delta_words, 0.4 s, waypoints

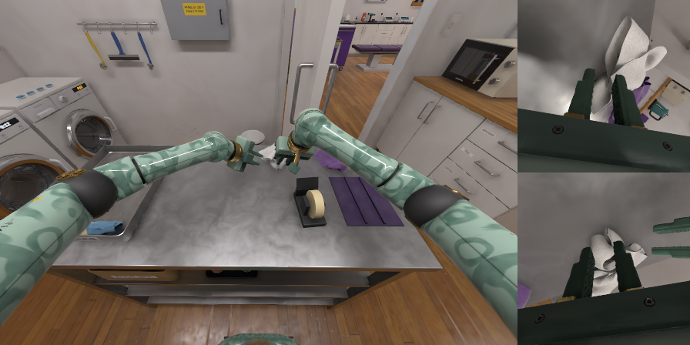R 88 408 463, -20 89 40, -98 -20 -6, 23. L -4 435 507, 60 64 48, 38 -76 53, 22. Base. Head 0 45. Camera 477, 0 71 71, 100 0 0

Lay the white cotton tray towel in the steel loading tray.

R left 6 down 7 tipleft 1 L right 7 down 8 away 5 tipaway 6 cw 6 tipleft 3 B500500500 E500500
